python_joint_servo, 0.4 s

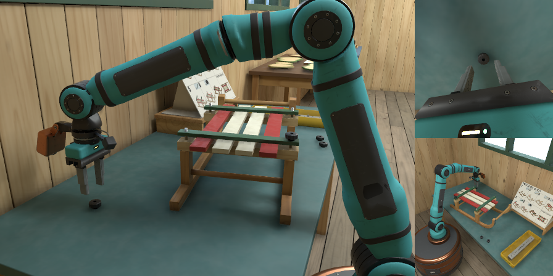R joints -8 16 96 0 68 14, 794 97 67, 0 0 -100, 12 99 0, 48. Camera 275 813 482, 27 -91 -33, -96 -28 0
arm.servo_j([-0.132, 0.284, 1.671, 0.001, 1.179, 0.248])
arm.gripper.move(0.048)

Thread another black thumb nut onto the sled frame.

arm.servo_j([-0.130, 0.305, 1.718, 0.001, 1.111, 0.247])
